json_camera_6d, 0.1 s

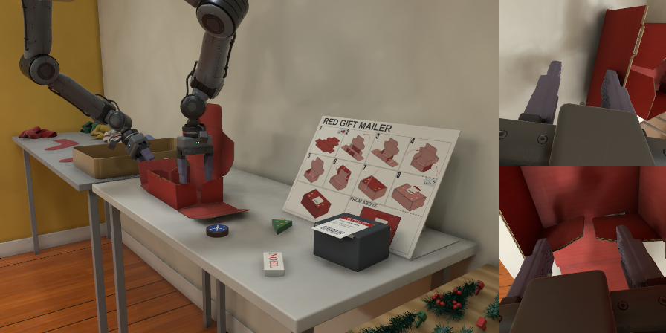R -158 32 1309, 0 98 20, 84 -11 54, 72. L -354 4 1607, 58 80 -14, 44 -46 -77, 46. Base. Camera 392, 0 -98 -21
{"right": {"position": [-0.158, 0.032, 1.309], "rotation": [-0.550, -0.168, 0.818, 0.835, -0.112, 0.538], "gripper": 0.072}, "left": {"position": [-0.354, 0.004, 1.607], "rotation": [0.684, -0.385, 0.620, 0.441, -0.459, -0.771], "gripper": 0.046}, "base": [0.000, 0.000, 0.000]}

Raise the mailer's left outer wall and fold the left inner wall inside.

{"right": {"position": [-0.162, 0.042, 1.307], "rotation": [-0.546, -0.172, 0.820, 0.838, -0.118, 0.533], "gripper": 0.072}, "left": {"position": [-0.342, 0.016, 1.586], "rotation": [0.669, -0.356, 0.652, 0.381, -0.589, -0.712], "gripper": 0.056}, "base": [0.000, 0.000, 0.000]}
